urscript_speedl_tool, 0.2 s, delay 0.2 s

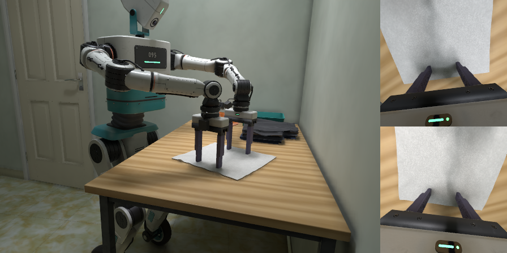R 72 323 865, 0 100 0, 76 0 -65, 80. L 210 325 1024, 0 100 0, -76 0 65, 80. Base. Camera 1120, 0 22 98, 100 -2 0

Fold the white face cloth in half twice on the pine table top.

speedl(in_tool([0.000, 0.000, 0.000, 0.00, 0.00, 0.00]), a=5) # right
rq_move(112) # right
speedl(in_tool([0.000, 0.000, 0.000, 0.00, 0.00, 0.00]), a=5) # left
rq_move(111) # left
set_base([0.000, 0.000, 0.00])
